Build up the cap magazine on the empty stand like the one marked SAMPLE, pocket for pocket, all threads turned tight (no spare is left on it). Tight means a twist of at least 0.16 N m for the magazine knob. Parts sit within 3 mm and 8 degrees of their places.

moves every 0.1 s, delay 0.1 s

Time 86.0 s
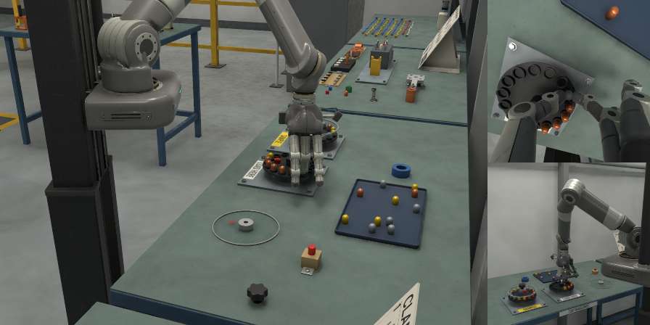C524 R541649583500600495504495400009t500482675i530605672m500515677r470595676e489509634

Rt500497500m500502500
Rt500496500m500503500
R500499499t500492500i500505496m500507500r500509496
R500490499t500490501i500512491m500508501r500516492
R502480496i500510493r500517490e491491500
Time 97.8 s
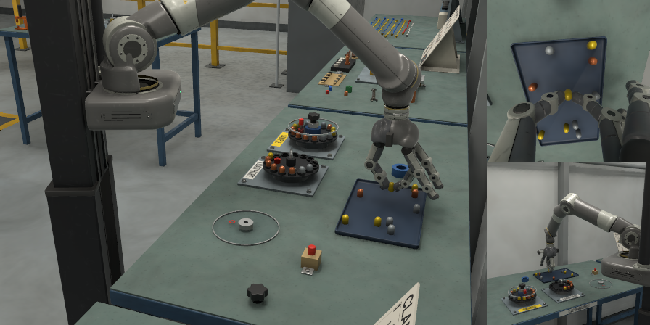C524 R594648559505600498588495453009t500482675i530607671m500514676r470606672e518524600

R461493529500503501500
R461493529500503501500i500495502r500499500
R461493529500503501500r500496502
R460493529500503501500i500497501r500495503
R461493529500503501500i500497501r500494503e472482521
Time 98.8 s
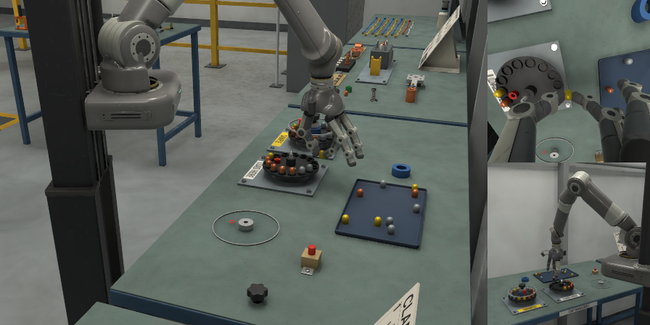C524 R553640590505600497582494443009t500482675i530595676m500514676r470599675e489499621

R496515504r500498501
R499510500500500501500
hold
R500501500
hold
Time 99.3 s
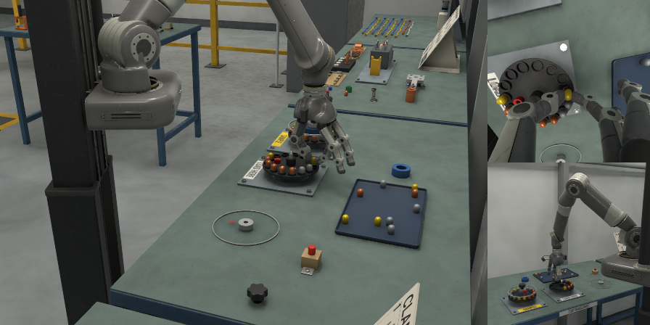C524 R550646592504600497582495443009t500482675i530595676m500514676r470595676e490501623

hold
hold
R500501500
R500503501
R500504501
R500504500
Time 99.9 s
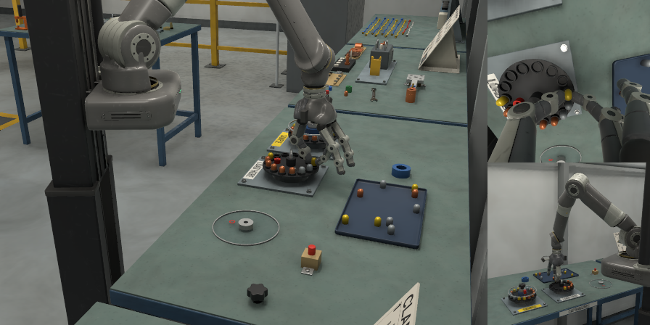C524 R550647593504600497582495443009t500482675i530595676m500514676r470595676e491502623

R500503500
R500503500
R500503500
hold
hold
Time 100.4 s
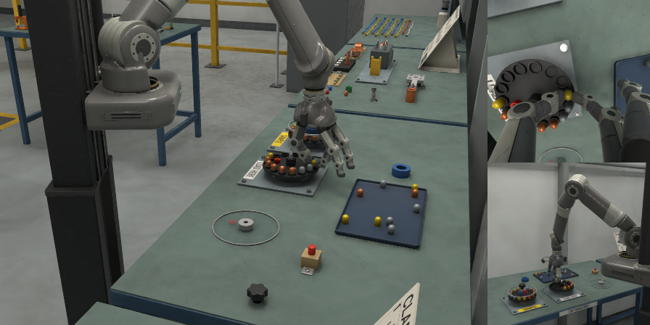C524 R550649593504600497582495443009t500482675i530595676m500514676r470595676e492503623

Rt500511496m500483493
R500501500500499500500t500504499m500494498
Rt500499500m500501500
Rt500498500m500502500
Rt500497500m500503500
R500499500t500496500m500503500
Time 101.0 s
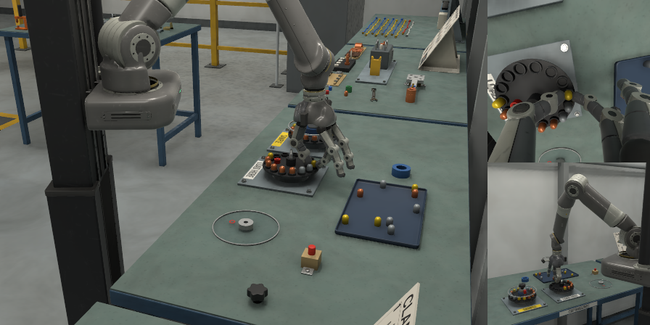C524 R550649593504600497582495443012t500481675i530595676m500516677r470595676e492502622

R500490500500501500500t500491500i500514493m500508500r500514492
R501481497500502500500t500492501i500517491m500508501r500520489
R506476488500507500500t500495501i500516490r500520488
R511478477500512500500i500516489m500503501r500516489
R516488469500515500500i500513490r500510492
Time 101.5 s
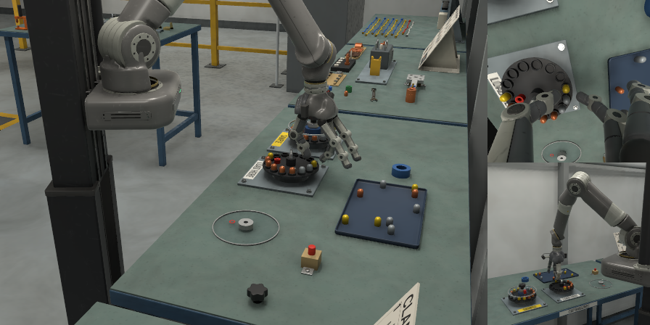C524 R551642590504600497579495439029t500472675i530611668m500525678r470613666e489499622

R517498465500517500500i500509493r500506494e518513495
R518503465500518500500m500501500r500503497e521517495
R518503465500517500500i500504496r500505496e522518492
R518503463500517500500i500502498r500505496
R517503464500518500500
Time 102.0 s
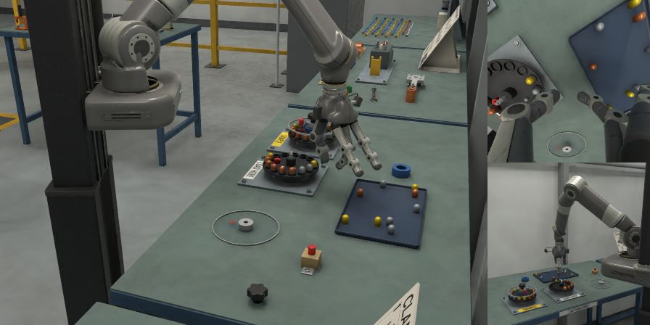C524 R561639572503600496556495417031t500472676i530624658m500526678r470622660e498505618

R517503465500518500500i500503497
R518503465499517499500
R518503465499517499500
R517502465500518499500
R517503464500518499500
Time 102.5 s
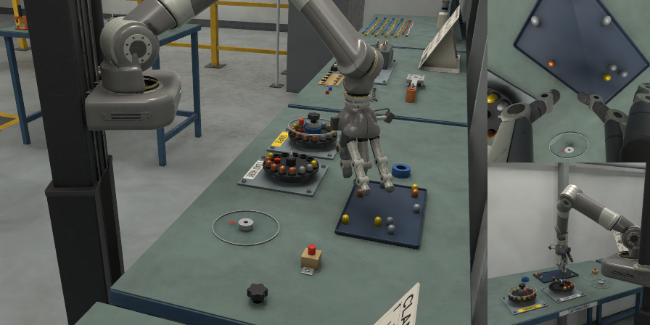C524 R570641552501600495524495403031t500472676i530622659m500526678r470623658e510516611

R517503465500517500500
R517504467500516500500
R515507470500514499500e515523484
R510514479500510499500e512522489
R506519488499506499500e509518492
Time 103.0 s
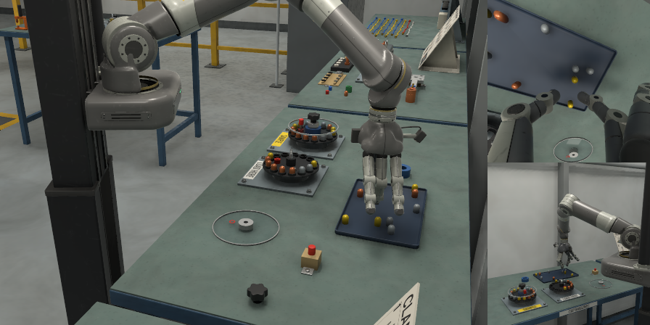C524 R579644533499600495492495400032t500472676i530622659m500526678r470623658e520529600

R503517495499503499500
R501511498
R500505500
hold
hold
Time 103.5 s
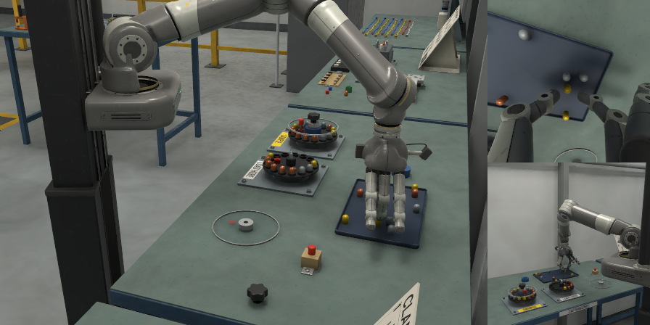C524 R581651529499600495486495401032t500472676i530622659m500526678r470623658e523535597

hold
hold
R500505500t500508500i500502498m500492500
R500511500t500502499m500497499
R500514500t500509497i500500499m500487496r500499501
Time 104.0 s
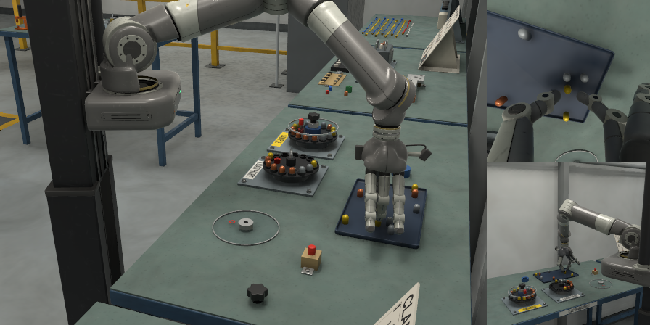C524 R581653530499600495486495401025t500475676i530622660m500523678r470623658e523535597

R500513500t500505500i500503497m500496500r500501499
R499510500t500503501
R499506500t500502501m500500502r500502498
Rt500503501m500497501
R500501500t500507498i500503498m500489496r500500499
